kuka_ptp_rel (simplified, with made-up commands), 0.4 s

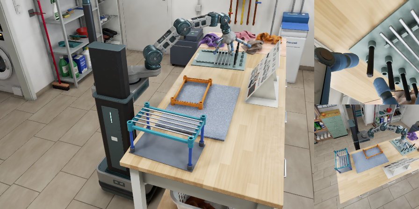R joints 58 -7 44 50 2 65 -58, 516 -602 1024, 22 -29 -93, 97 12 19, 40, tips 0 -30 157, 124 0 138, 0 30 158, -124 0 138. Torso joints 573. Base. Camera -1407 -882 1812, 76 35 -55, 40 -92 -4

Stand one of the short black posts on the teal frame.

PTP_REL {A1 -0.33, A2 -0.30, A3 0.27, A4 0.25, A5 0.37, A6 -2.43, A7 -16.38}
GRIP(40.7)
